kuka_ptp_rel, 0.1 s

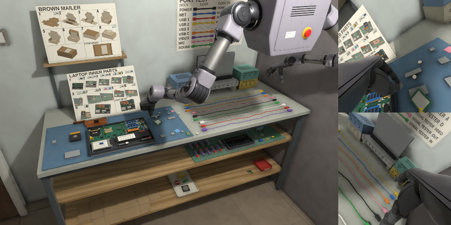R joints -37 44 125 26 -44 13, 320 -370 173, 0 0 -100, 97 25 0, 96, tips 15 -12 123, 26 105 124, 5 106 125, -16 106 122, -40 102 103. L joints -19 34 87 20 -34 21, 365 516 57, 0 2 -100, -97 -23 0, 0, tips 14 -39 125, 21 -53 126, 5 -45 62, -12 -42 56, -28 -40 51. Torso joints 628. Base. Camera -831 858 814, 80 -31 -52, -36 -93 0

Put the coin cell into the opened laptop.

L: PTP_REL {A1 -1.57, A2 2.34, A3 -1.11, A4 2.95, A5 2.44, A6 -0.61}
